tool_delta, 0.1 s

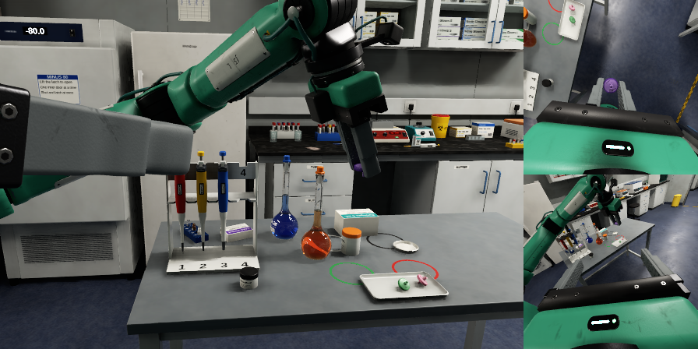R -91 33 188, 49 23 84, 87 -1 -50, 110. L 138 121 511, 36 93 10, 25 1 -97, 27. Base. Camera 473, 0 26 97, 100 -2 0

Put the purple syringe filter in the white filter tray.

R500499501500500500500 L500499500500500500496 B505480500
